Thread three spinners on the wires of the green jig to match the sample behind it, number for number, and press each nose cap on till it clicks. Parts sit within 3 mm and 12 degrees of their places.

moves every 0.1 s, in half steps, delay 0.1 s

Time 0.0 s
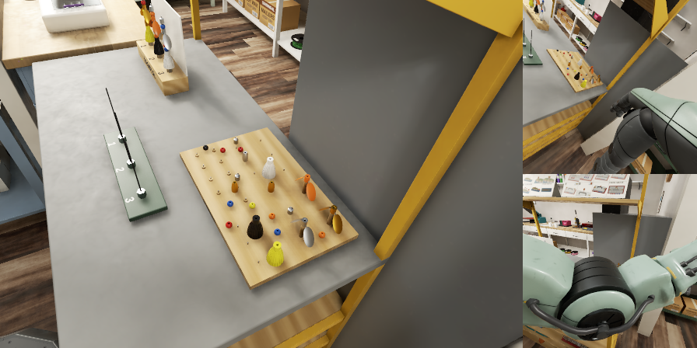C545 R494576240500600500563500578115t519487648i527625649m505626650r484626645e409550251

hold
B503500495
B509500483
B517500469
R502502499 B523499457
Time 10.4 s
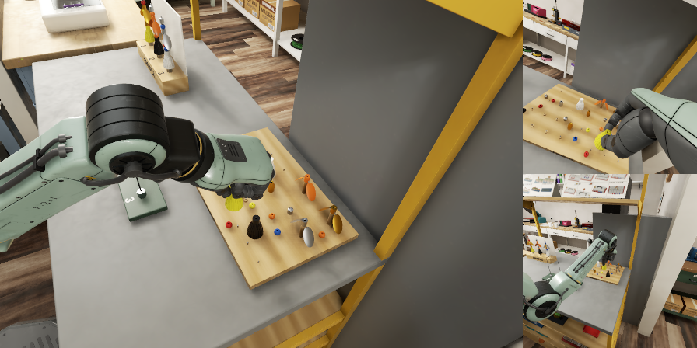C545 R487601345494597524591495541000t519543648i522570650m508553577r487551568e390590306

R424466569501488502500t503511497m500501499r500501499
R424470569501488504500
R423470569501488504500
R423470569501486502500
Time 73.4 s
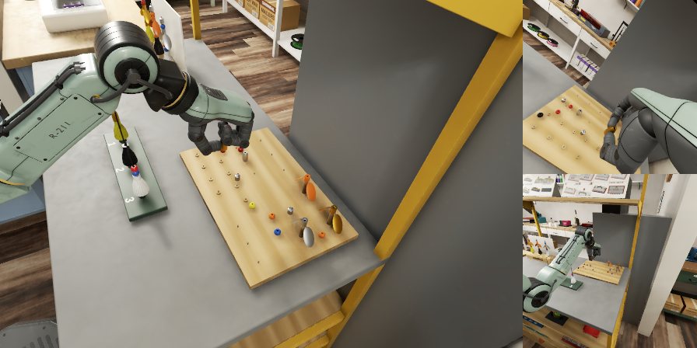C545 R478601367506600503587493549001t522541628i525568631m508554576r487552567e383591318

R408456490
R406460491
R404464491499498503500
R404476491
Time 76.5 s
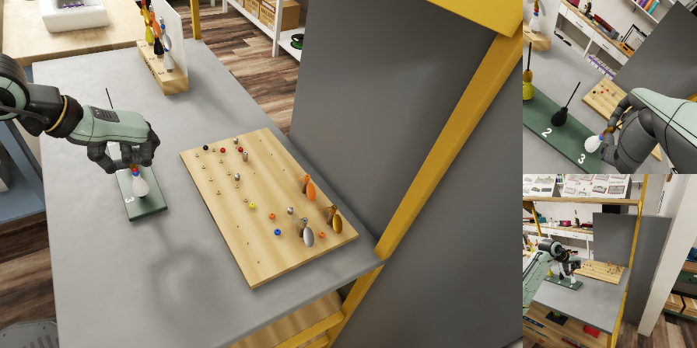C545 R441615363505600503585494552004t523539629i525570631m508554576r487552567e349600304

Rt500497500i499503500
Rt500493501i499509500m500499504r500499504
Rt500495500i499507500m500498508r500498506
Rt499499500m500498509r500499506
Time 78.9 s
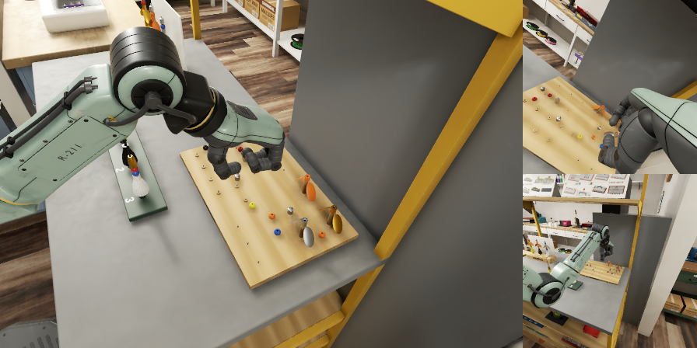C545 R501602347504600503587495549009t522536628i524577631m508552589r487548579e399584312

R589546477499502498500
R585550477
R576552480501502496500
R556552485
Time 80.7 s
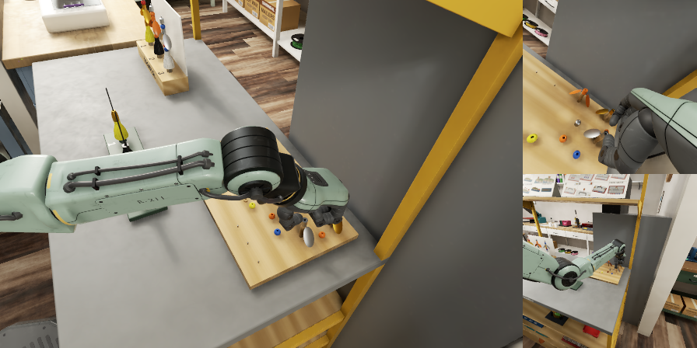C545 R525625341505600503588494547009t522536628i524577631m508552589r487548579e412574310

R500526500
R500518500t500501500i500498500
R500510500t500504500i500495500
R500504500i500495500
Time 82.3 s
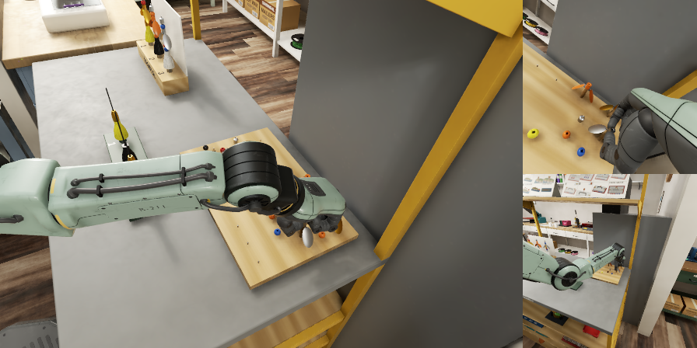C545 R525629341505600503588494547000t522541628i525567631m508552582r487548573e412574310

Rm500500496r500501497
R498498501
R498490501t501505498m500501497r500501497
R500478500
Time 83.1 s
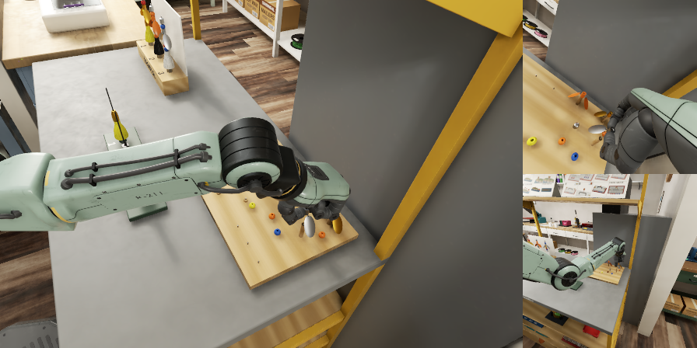C545 R524616341506600503588493547000t523541628i525567631m508554576r486552568e412575310

R444424515501502502500
R424438520
R411454523
R406462527
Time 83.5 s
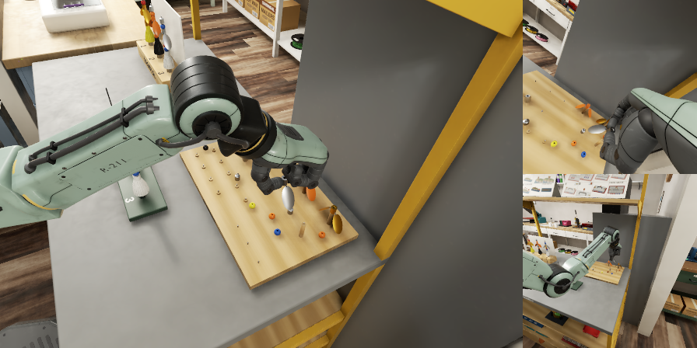C545 R505600346506600503588493546000t523541628i525566631m508554576r486552568e403582311

R402468528499500503500
R402472528
R399476527
R397478527
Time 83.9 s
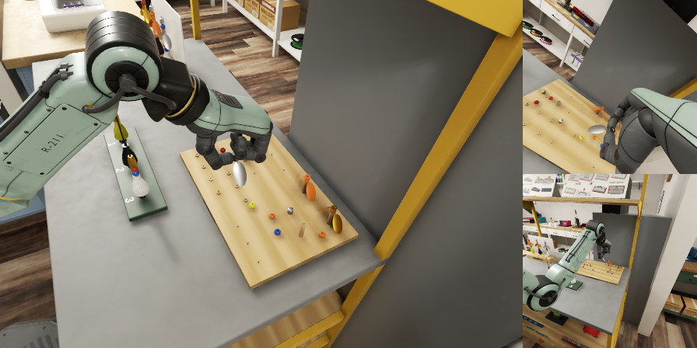C545 R483594352507600503588493546000t523541628i525566631m508554576r486552568e390589313

R399480527
R400484529
R398488529499502503500
R398492529
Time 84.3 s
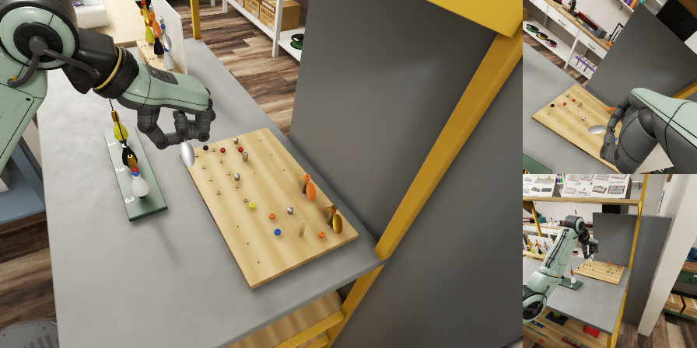C545 R461591358507600503589493545000t523541628i525566631m508554576r486552568e377594314

R399498527
R405508525
R426524519
R452536515
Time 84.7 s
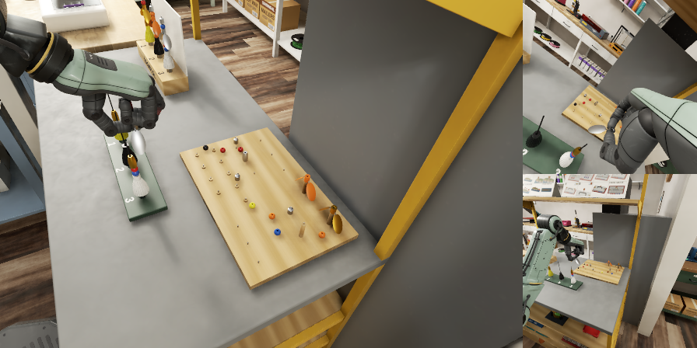C545 R443594362506600502589493545000t523541628i525566631m508554576r486552568e363598312

R474536509
R491528503
R498516501501500502500
hold
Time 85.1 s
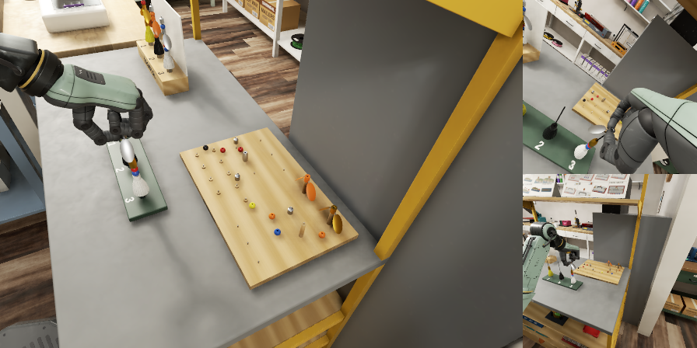C545 R441599363506600502589494545000t523541628i525566631m508554576r486552568e357599309

hold
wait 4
R500502500502488499500
R500502500504480499500
R499502498502486499500
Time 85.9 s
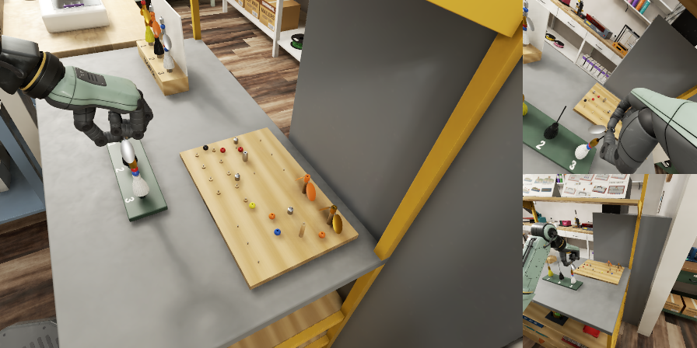C545 R441599363506600504586493550000t523541628i525566631m508554576r486552568e357599308

hold
R500506500
R501512502
R500514500
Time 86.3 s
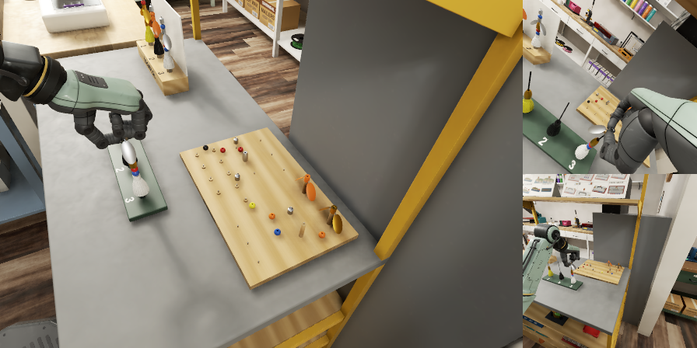C545 R441600363506600504584493554000t523541628i525566631m508554576r486552568e356599308

R499516498
R500524500
R500532500
R498532501
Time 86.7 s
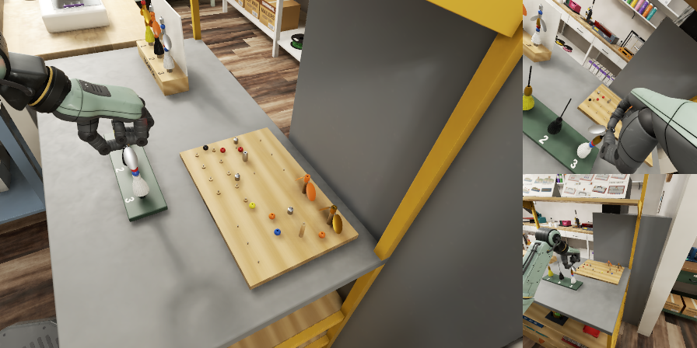C545 R441605363505600504584493554000t523541628i525566631m508554576r486552568e353600306

R498528501
R500518500
hold
hold
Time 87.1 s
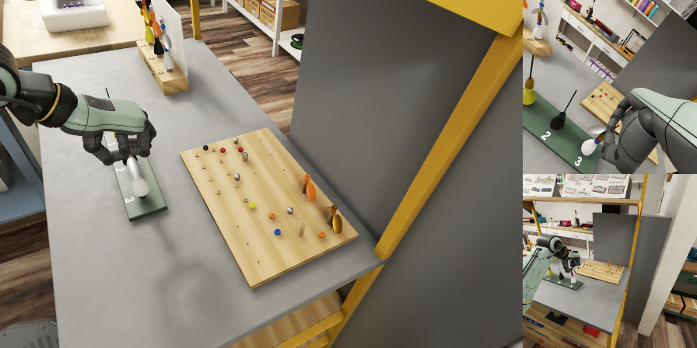C545 R441610363506600504584493554000t523541628i525566631m508554576r486552568e351600305

R500500500
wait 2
Rt501503499i501495497
Rt500501500i500498499
Rt500499500i500501500
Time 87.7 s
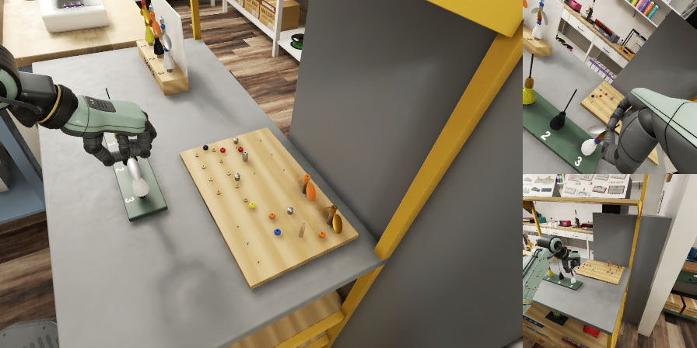C545 R441610363506600504584493553001t523540629i525566631m508554576r486552568e351600305

hold
Ri500501500
Rt500499500i500501500
Rt500497500i500503500
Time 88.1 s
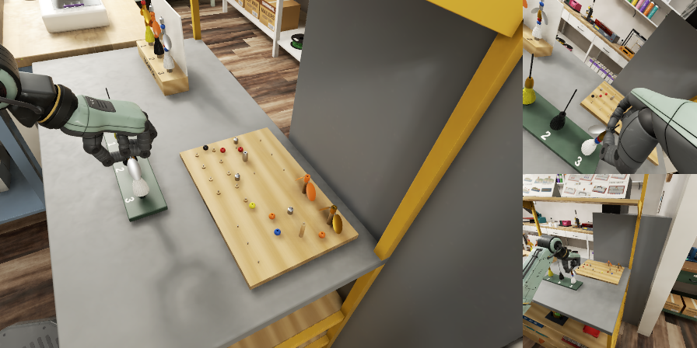C545 R441610363506600504584493553003t523539629i525569631m508554576r486552568e351600305

Rt500492501i499509499m500499504r500498503
Rt500495500m500498508r501497507
Rt500498500i499505500m500498509r501497508
Rt500502500i499501500m500500508r500499507
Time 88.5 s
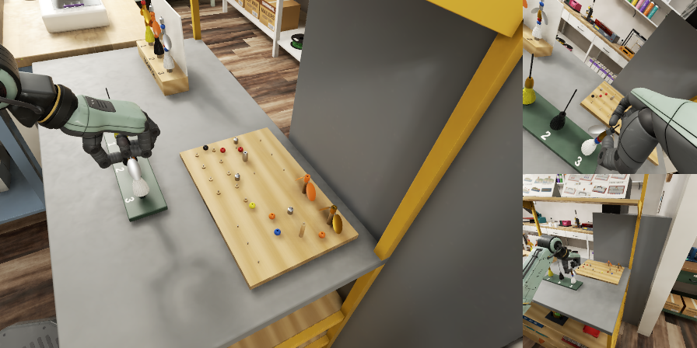C545 R441610363506600504584493554011t522534629i524577631m508552584r487549575e351600305

Rt500503500m500501506r500500505
Rt500502500
Rm500500502r500500502
Rm500500501
R500498500
R500488500
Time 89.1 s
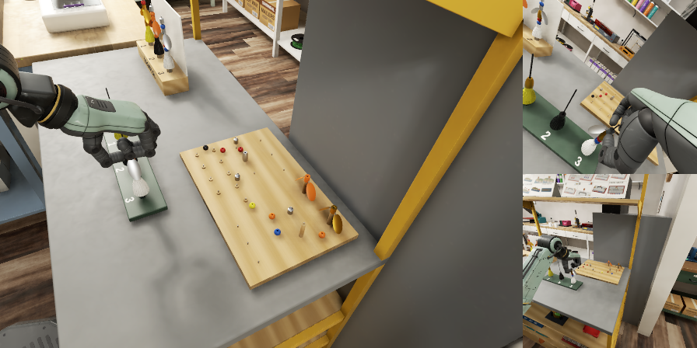C545 R441610363506600504584493554009t522536629i523577631m508552589r486549579e351600305

R500474500
R500450500
R504432499
R526430495500508500500
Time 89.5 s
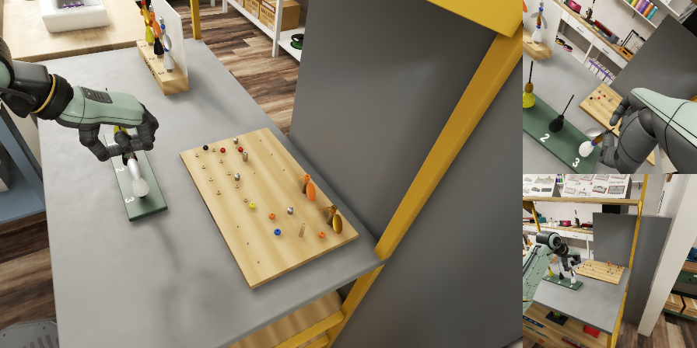C545 R441602363506600505584493553009t522536629i523577631m508553589r486549579e357599308

R554440492498516501500
R578474487499522503500
R594510484499528503500
R598534483499530503500
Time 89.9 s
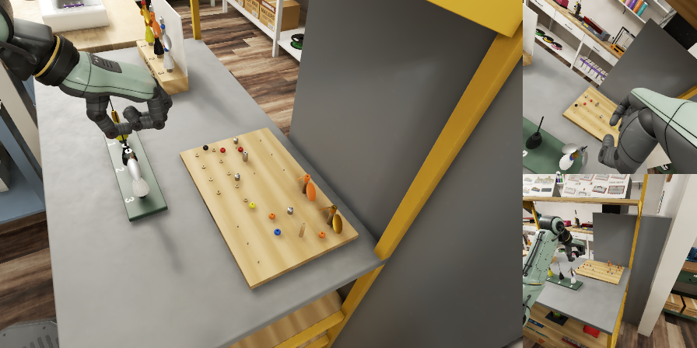C545 R457594360505600503592494539009t522536629i523577631m508553589r486549579e371596314

R596542483498528501500
R591546483497528499500
R590548483499528498500
R590552483500528500500
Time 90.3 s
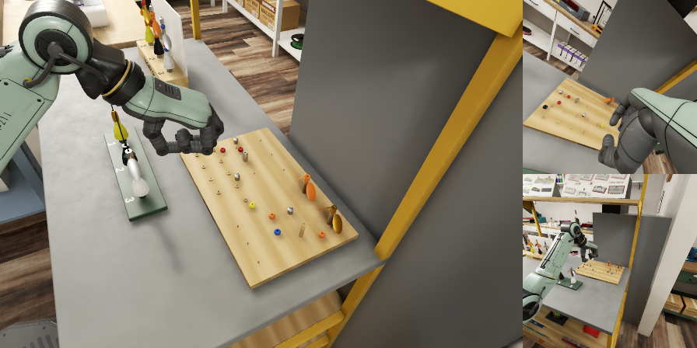C545 R477603357503600501598497519009t522536629i523577631m508553589r486549579e380593317

R590554485500528500500
R590556485499528498500
R586556485499526498500
R579558485499524498500
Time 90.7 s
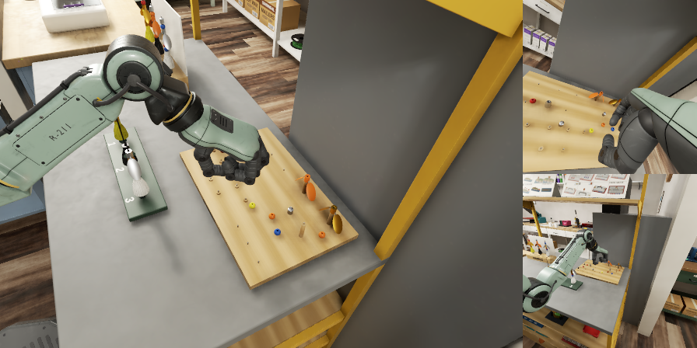C545 R497615353501600501600499498009t522536629i523577631m508553589r486549579e390588319

R572558488499522498500
R554558492499518498500
R534552494499512498500
R516540497
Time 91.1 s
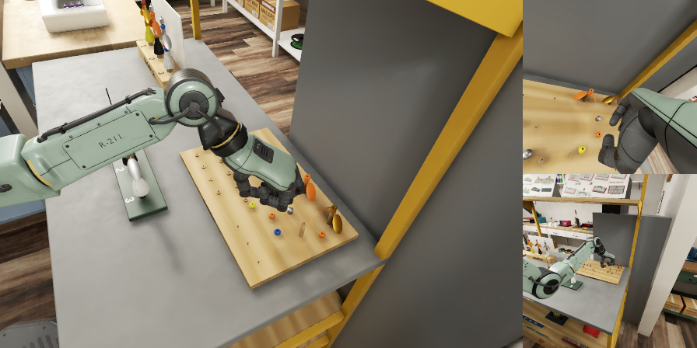C545 R509627351500600500599500485009t522536629i523577631m508553589r486549579e398583322

R506528498
R499516498
hold
hold
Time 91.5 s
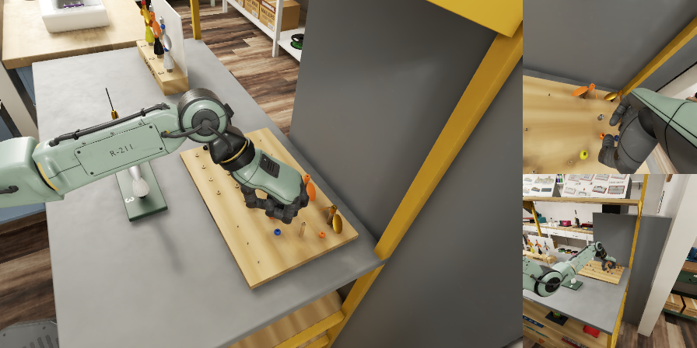C545 R510631351501600500599499484009t522536629i523577631m508553589r486549579e398583321

hold
hold
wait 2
R501508502
R501518502
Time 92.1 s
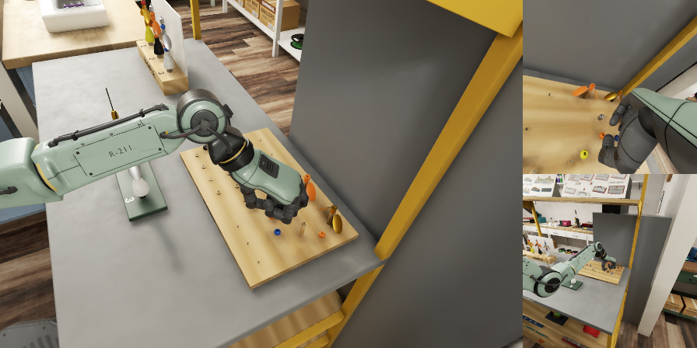C545 R510632351502600500599498484009t522536629i523577631m508553589r486549579e398583321

R499526503
R498530501
R500526500
R500518500t500501500i500498500
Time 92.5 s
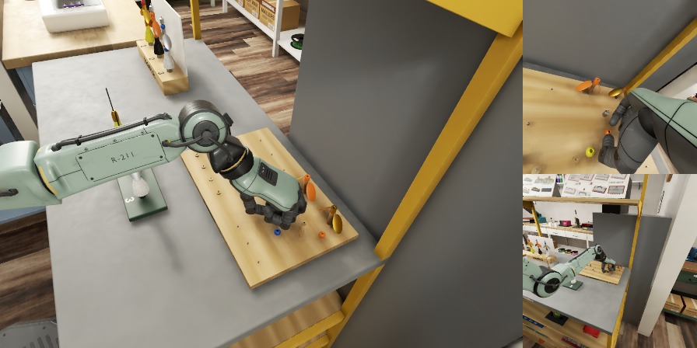C545 R510638351501600500599499484009t522536629i523577631m508553589r486549579e398583321

R500510500t500504500i501495500
hold
Ri501495500
Rt500502500i500495500
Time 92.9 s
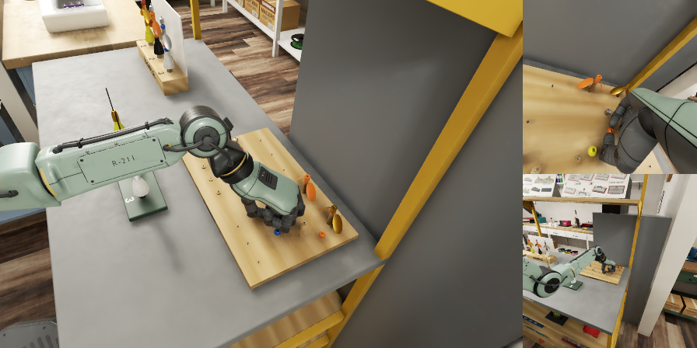C545 R510639351502600500599498484004t522540629i524572631m508553589r486549579e398583321

Ri500495500
Rt500503500i500495500
Rt500500499i500499499
Rt500502498i500497498m500500498r500500498
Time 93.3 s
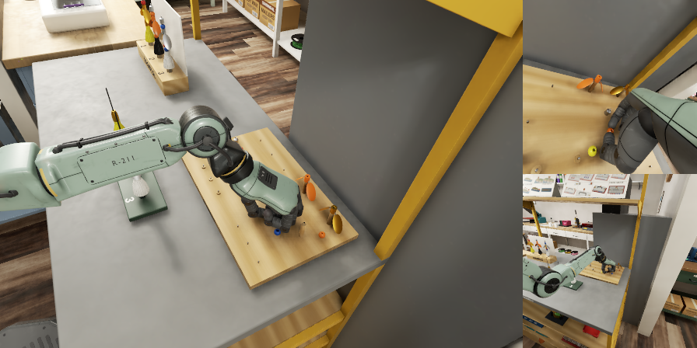C545 R510639351502600500599498484001t522540629i524569631m508553589r486549579e398583321

Rt500505497i501495497m500500496r500500496
R500492500
R500478500t501506498i501494498m500500496r500500497
R500456500t501505498i501495498m500500496r500500497
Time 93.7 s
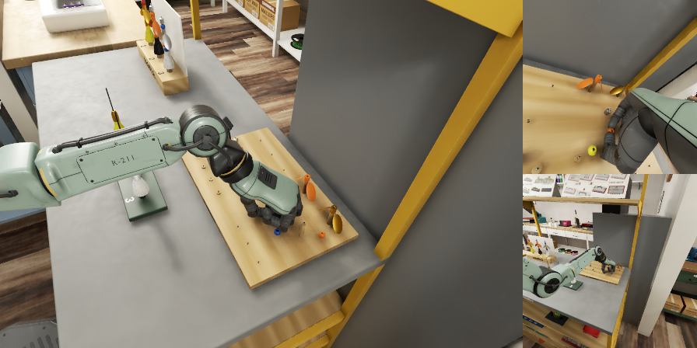C545 R510636351502600500599498484000t522541628i525568630m508553584r486549575e398583321

R498436501t501504499i501496499m500500496r500500497
R486420507500496500500m500500496r500501497
R469414513500492500500t501505498i501496498m500500496r500501497
R445422524500486500500t501506497i501495497r500501497
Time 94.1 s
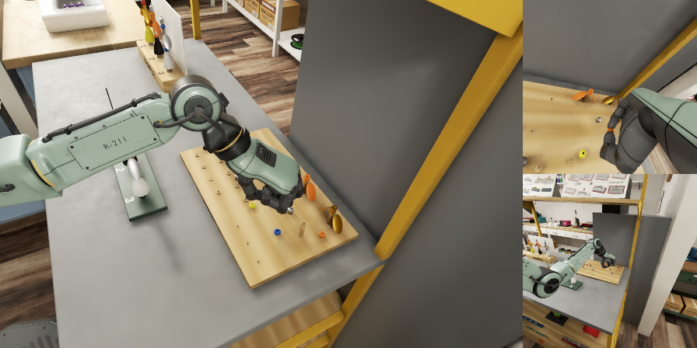C545 R506621353503600500599497487000t523541629i525568631m508553580r486550571e396584321

R426436532499482503500m500500497r500501497
R415448536499480503500t501507497i501494497m500501497r500501497
R411456537501478502500r500501498
R408462539501476502500r500501499
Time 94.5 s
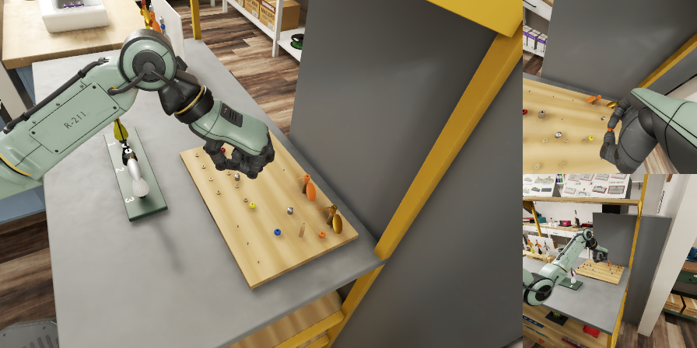C545 R486607361503600500600497504000t523542628i525568630m508554576r486551568e387589321

R406466539499476503500
R406468541499476503500
R406470541499476503500
R406472541499476504500
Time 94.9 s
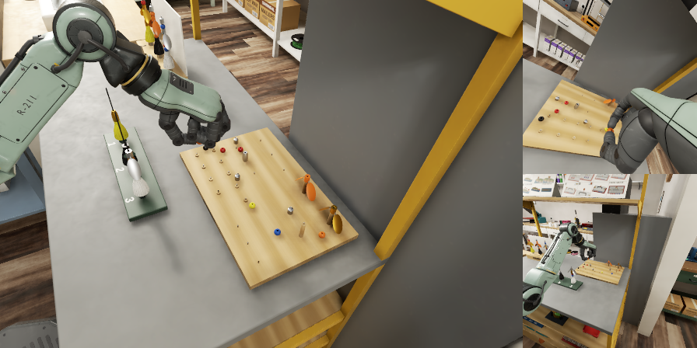C545 R468601369503600500598497520000t523542628i525568630m508554576r486552567e377593321

R404474542501476504500
R404476542501476502500
R404480540499476503500
R406484539501476502500
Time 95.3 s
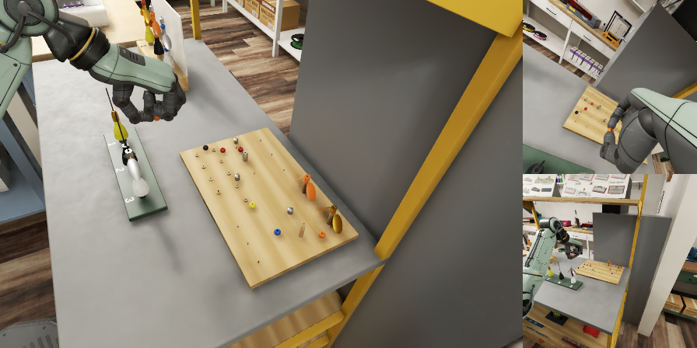C545 R445595378503600501592497539000t523542628i525568630m508554576r486552567e369595321

R409492538501476502500
R425504533499480503500
R443514526499486504500
R467520516501492504500
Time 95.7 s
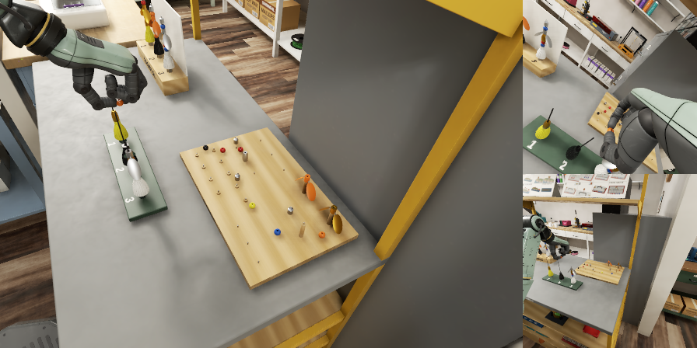C545 R430596385502600501586498550000t523542628i525568630m508554576r486552567e362597319

R485522505501496502500t501505498i500494497
R494514502t501504499i500495498
Rt500502500i500497499m500500501
Rm500500502r500499502
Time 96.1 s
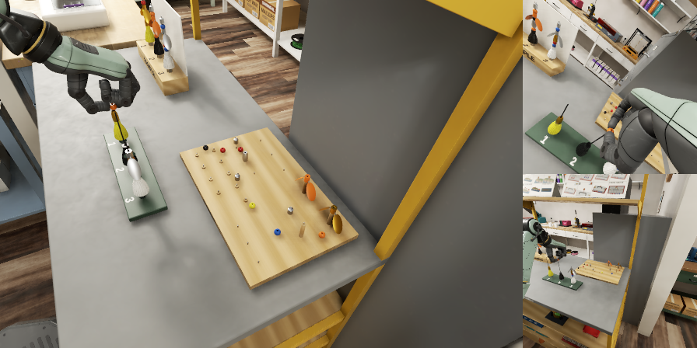C545 R429598385502600501586498551001t523541629i524568631m508554576r486552568e360598318

Rt500503499m500500503
Rr500499502
hold
hold
R500504500
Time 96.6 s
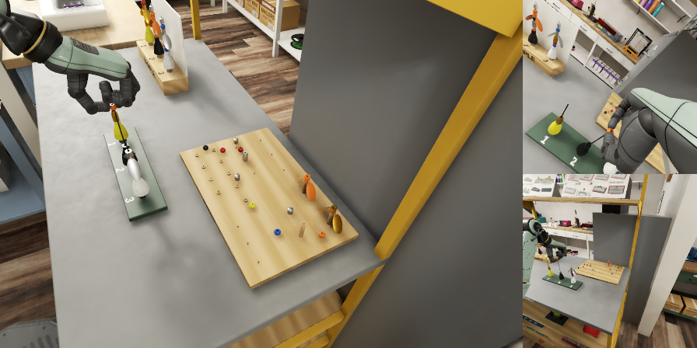C545 R429598385502600501586498551001t523541629i524568631m508554578r486550570e360598318

R501508502
R500510500
R500512500
R500518500
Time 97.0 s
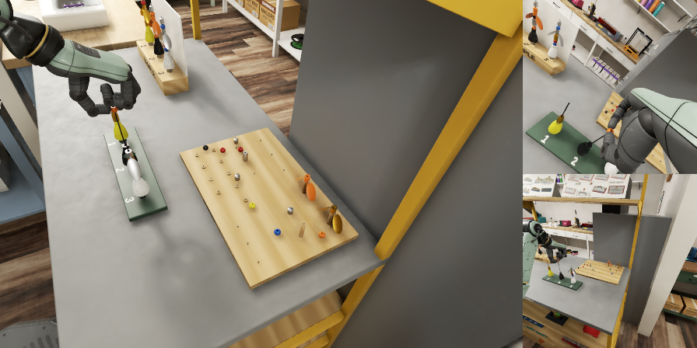C545 R429601385502600501586498551001t523541629i524568631m508554579r486550570e359598317

R500524500m500499501r500500501
R500540500
R500556500
R500566500
